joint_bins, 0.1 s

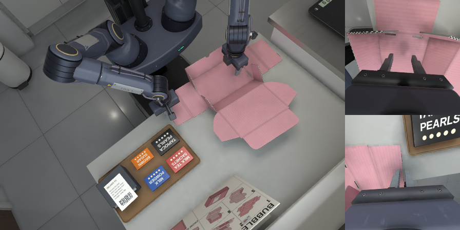R joints 24 38 35 119 -59 49 -120, 391 -180 25, 0 0 -100, -11 -99 0, 14. L joints 3 35 17 110 -42 48 -54, 428 149 51, 0 0 -100, 99 -12 0, 50. Torso joints 478. Base. Camera 821 -306 1051, -37 12 -92, 61 78 -14

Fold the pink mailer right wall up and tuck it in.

131 127 128 128 129 128 125 0 127 132 125 128 124 123 131 117 128 128 128 128
